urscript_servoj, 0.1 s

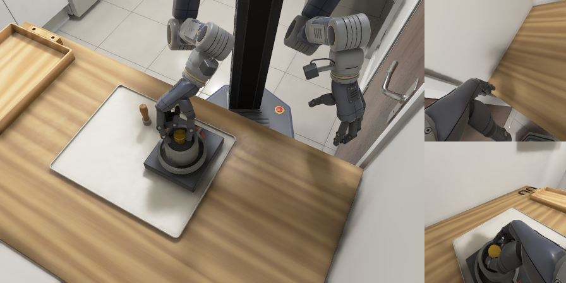R joints 19 22 -35 106 -28 -95 103, 542 -245 124, 61 12 -78, 14 -99 -4, 20, tips 15 21 125, 15 70 126, 7 43 74, -10 40 66, -22 39 59. L joints -39 36 31 101 -33 -108 28, 488 122 114, -16 -18 -97, -82 -52 23, 96, tips 15 11 123, 21 -104 125, 4 -104 126, -13 -105 122, -28 -103 103. Torso joints 642. Base. Camera 965 -160 834, -50 0 -87, -1 100 1
servoj([0.3330, 0.3861, -0.6074, 1.8587, -0.4885, -1.6533, 1.7925]) # right
rq_move(201) # right
set_thumb([0.015, 0.021, 0.125]) # right
set_index([0.015, 0.070, 0.126]) # right
set_middle([0.007, 0.043, 0.074]) # right
set_ring([-0.010, 0.040, 0.066]) # right
set_little([-0.022, 0.039, 0.059]) # right
servoj([-0.6886, 0.6367, 0.5337, 1.7555, -0.5781, -1.8831, 0.4807]) # left
rq_move(0) # left
set_thumb([0.015, 0.011, 0.123]) # left
set_index([0.021, -0.104, 0.125]) # left
set_middle([0.004, -0.104, 0.126]) # left
set_ring([-0.013, -0.105, 0.122]) # left
set_little([-0.028, -0.103, 0.103]) # left
set_torso([0.642])
set_base([0.000, 0.000, 0.0000])

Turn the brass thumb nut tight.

servoj([0.2871, 0.3966, -0.5979, 1.8259, -0.5227, -1.6134, 1.8001]) # right
rq_move(206) # right
set_thumb([0.015, 0.024, 0.124]) # right
set_little([-0.021, 0.039, 0.059]) # right
servoj([-0.6887, 0.6366, 0.5336, 1.7575, -0.5781, -1.8840, 0.4802]) # left
set_thumb([0.015, 0.010, 0.124]) # left
set_ring([-0.013, -0.104, 0.122]) # left
set_base([0.000, 0.000, -0.0002])
